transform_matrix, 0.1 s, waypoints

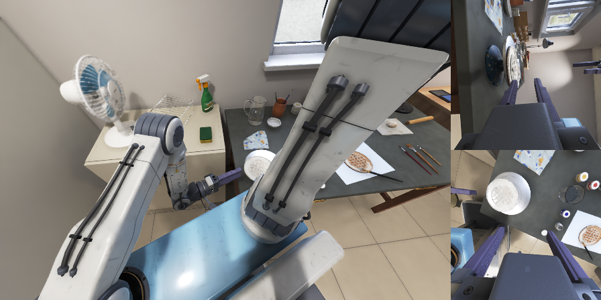R 429 -456 1092, 0 0 -100, 0 -100 0, 80. L 482 -234 869, -2 -100 -3, 1 -3 100, 31. Camera 227 -36 1428, 55 -30 -78, -48 -88 0
right matrix: 1.000 0.000 0.000 0.429 0.000 -1.000 -0.001 -0.456 0.000 0.001 -1.000 1.092; gripper: 0.080
left matrix: 1.000 0.008 -0.024 0.482 -0.024 -0.034 -0.999 -0.234 -0.009 0.999 -0.034 0.869; gripper: 0.031

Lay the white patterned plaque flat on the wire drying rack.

right matrix: 1.000 0.000 0.000 0.429 0.000 -1.000 0.000 -0.456 0.000 0.000 -1.000 1.092
left matrix: 1.000 -0.002 -0.011 0.478 -0.011 0.002 -1.000 -0.239 0.002 1.000 0.002 0.858
